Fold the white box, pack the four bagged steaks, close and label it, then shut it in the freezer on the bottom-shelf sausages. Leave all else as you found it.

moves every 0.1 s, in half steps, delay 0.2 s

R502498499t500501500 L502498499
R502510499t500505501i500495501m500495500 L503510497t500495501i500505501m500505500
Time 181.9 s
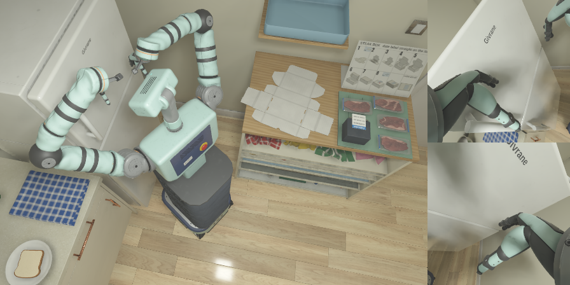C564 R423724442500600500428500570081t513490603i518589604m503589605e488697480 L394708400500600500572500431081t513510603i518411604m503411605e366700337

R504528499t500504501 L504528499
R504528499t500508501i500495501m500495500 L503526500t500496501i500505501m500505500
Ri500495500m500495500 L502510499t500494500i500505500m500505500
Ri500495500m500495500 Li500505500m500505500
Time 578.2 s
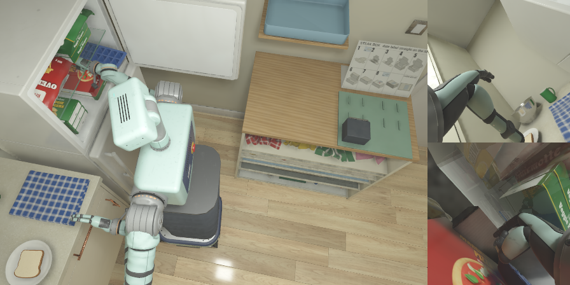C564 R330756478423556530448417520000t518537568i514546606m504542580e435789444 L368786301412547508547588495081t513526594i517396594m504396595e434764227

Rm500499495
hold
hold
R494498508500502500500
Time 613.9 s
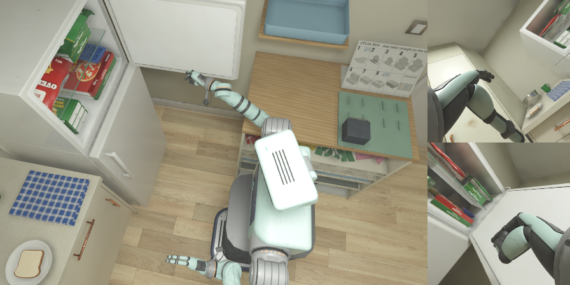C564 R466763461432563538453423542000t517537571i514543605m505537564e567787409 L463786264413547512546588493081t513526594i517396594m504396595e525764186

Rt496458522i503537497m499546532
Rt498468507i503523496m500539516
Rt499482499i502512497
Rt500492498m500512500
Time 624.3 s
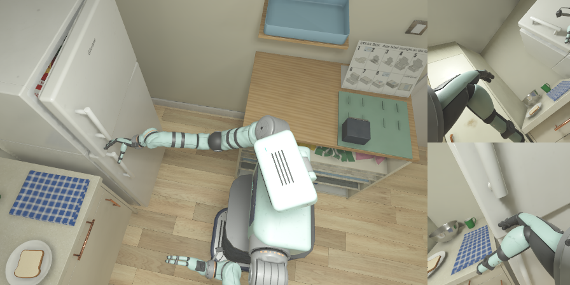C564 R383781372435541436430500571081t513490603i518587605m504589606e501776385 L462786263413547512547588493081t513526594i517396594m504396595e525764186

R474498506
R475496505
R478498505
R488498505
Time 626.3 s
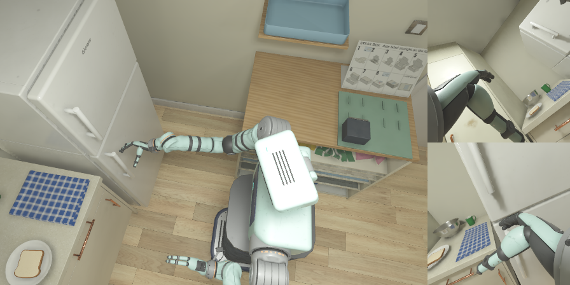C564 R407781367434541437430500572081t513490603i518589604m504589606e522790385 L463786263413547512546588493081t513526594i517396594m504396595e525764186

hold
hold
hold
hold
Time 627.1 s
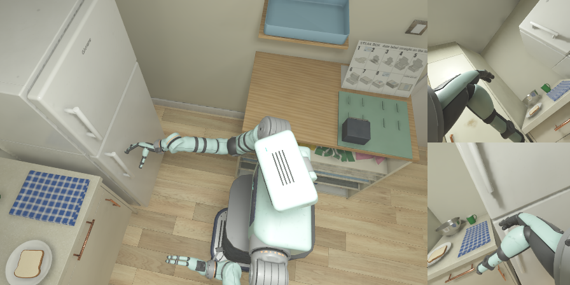C564 R410780366435541436430500571081t513490603i518590604m504589606e524791386 L463786263413547512546588493081t513526594i517396594m504396595e525764186

hold
hold
hold
hold
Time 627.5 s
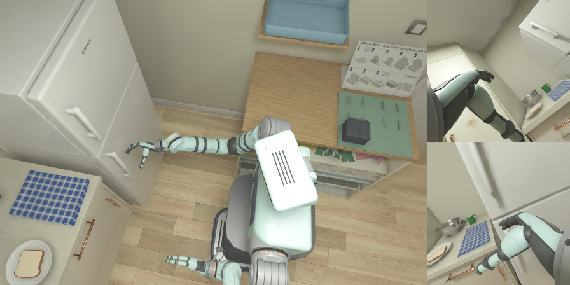C564 R411780366435541436430500571081t513490603i518590604m504589606e524791386 L463786263413547512546588493081t513526594i517396594m504396595e525764186

hold
hold
hold
hold
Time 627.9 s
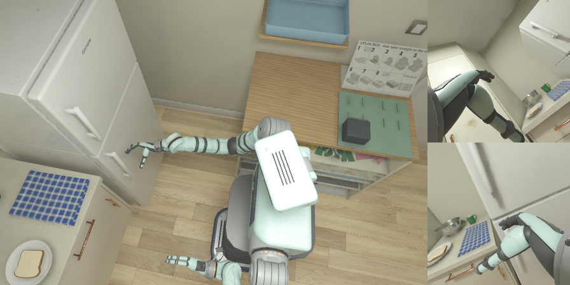C564 R411780366435541436430500571081t513490603i518590604m504589606e524791386 L463786263413547512546588493081t513526594i517396594m504396595e525764186

done
